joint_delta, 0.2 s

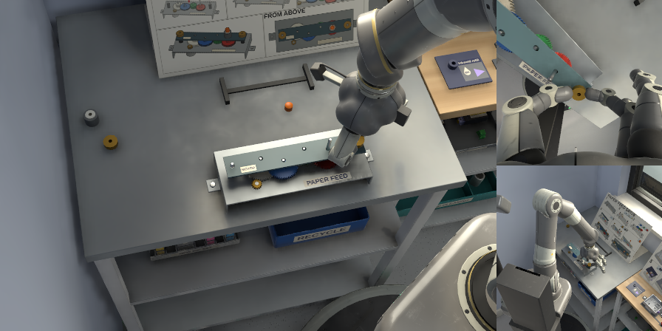R joints -20 19 -40 139 14 32 34, 393 -116 63, 1 -4 -100, 17 -98 4, 18, tips 0 -23 157, 30 95 176, 0 19 159, -30 95 176. Torso joints 683. Base. Camera 145 446 1004, 32 -37 -87, -71 -70 4

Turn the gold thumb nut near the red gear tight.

R477507473499515508576483t500516491i500500500m500476486r500500500
